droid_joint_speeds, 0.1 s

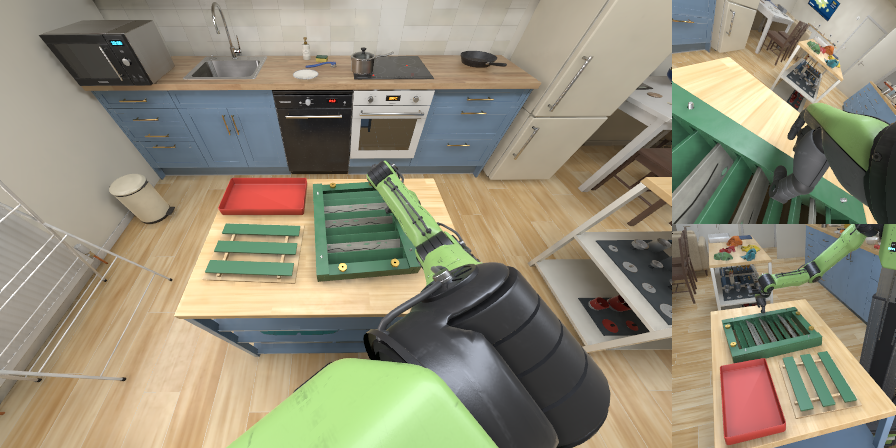R joints 19 39 74 -107 101, 422 -551 75, -1 -1 -100, -49 -87 1, 29, tips 16 16 107, 16 78 107, 7 43 74, -10 40 66. Torso joints 804. Base. Head -35 52. Camera 112 -43 702, 51 -35 -79, -57 -82 0

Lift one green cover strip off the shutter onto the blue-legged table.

[-0.03, -0.04, -0.06, 0.08, 0.04, 0.70, 0.000, 0.000, 0.000, 0.000, 0.000, 0.000, 0.000, 0.000, 0.000, 0.000, 0.000, 0.000, 0.000, 0.000, 0.000, 0.00, 0.00, 0.00]
